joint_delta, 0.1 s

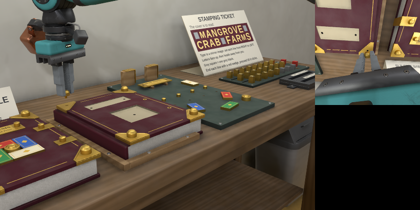R joints -22 22 77 0 81 7, 818 301 76, 0 0 -100, -26 97 0, 17. Base. Camera 78 704 315, 68 -65 -32, -69 -72 -1

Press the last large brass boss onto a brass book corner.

R499501499501499501483 B500500500
